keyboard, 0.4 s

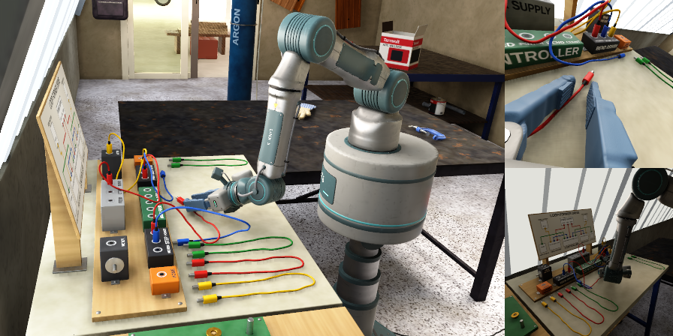R -117 632 1260, -75 43 51, 54 -5 84, 24. Base. Camera 655, 3 38 92, 100 -7 0

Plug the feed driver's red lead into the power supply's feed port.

> a15 f2 w11 k2 e14 j1
